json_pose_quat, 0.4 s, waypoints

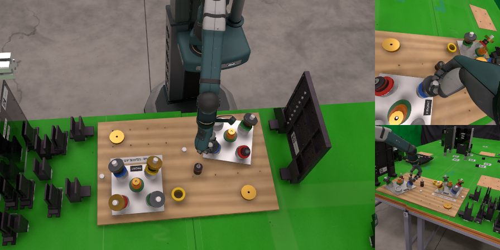R 563 -106 109, -14 41 -90, 62 -67 -40, 14, tips 15 30 124, 22 59 125, 4 60 126. Base. Camera 1157 -405 1448, -46 15 -88, 22 97 6
{"arm": {"position": [0.563, -0.106, 0.109], "rotation": [0.224, -0.913, -0.341, -0.005], "gripper": 0.014, "thumb": [0.015, 0.030, 0.124], "index": [0.022, 0.059, 0.125], "middle": [0.004, 0.060, 0.126]}, "base": [0.000, 0.000, 0.000]}

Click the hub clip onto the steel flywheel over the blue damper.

{"arm": {"gripper": 0.027, "thumb": [0.015, 0.026, 0.124], "index": [0.022, 0.068, 0.126], "middle": [0.004, 0.068, 0.126]}}
